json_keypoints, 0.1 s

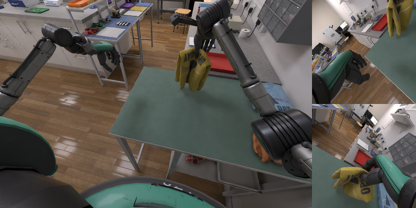R 627 -15 1147, 18 -2 -98, 98 -6 18, 1, tips 15 41 123, 21 58 125, 4 57 125, -12 52 122, -28 54 110. L 499 330 1103, 16 -6 -98, -93 32 -17, 27, tips 15 -26 125, 21 -67 125, 4 -68 125, -13 -68 121, -28 -70 109. Base. Head 15 50. Camera 83 20 1430, 61 17 -78, 26 -97 -1
{"right": {"points": [604.7, -13.2, 1264.7, 616.1, -14.6, 1144.8, 636.9, -15.8, 1148.7], "thumb": [15.0, 41.3, 122.7], "index": [21.0, 57.8, 125.2], "middle": [3.6, 57.3, 124.9], "ring": [-12.2, 52.1, 122.0], "little": [-27.5, 53.7, 109.6]}, "left": {"points": [479.0, 337.3, 1220.7, 476.9, 337.4, 1098.5, 520.2, 322.3, 1106.7], "thumb": [15.2, -25.8, 124.6], "index": [21.2, -67.0, 125.3], "middle": [3.9, -67.7, 125.0], "ring": [-12.7, -68.0, 121.5], "little": [-27.6, -69.7, 109.2]}, "base": [0.0, 0.0, 0.000], "head": [0.263, 0.872]}

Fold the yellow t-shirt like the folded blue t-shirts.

{"right": {"points": [606.4, -14.6, 1270.5, 617.3, -16.4, 1150.6, 637.0, -17.7, 1154.1], "thumb": [18.2, 66.1, 110.5], "index": [19.9, 41.1, 118.2], "middle": [4.6, 49.8, 121.7], "ring": [-12.1, 52.3, 121.7], "little": [-27.5, 53.6, 109.7]}, "left": {"points": [478.6, 337.3, 1220.9, 476.5, 337.4, 1098.7, 520.2, 322.2, 1106.9], "thumb": [15.0, -25.5, 124.8], "middle": [3.9, -67.6, 124.9], "ring": [-12.7, -67.4, 121.5], "little": [-27.4, -69.2, 109.3]}, "base": [0.1, -0.1, 0.000]}
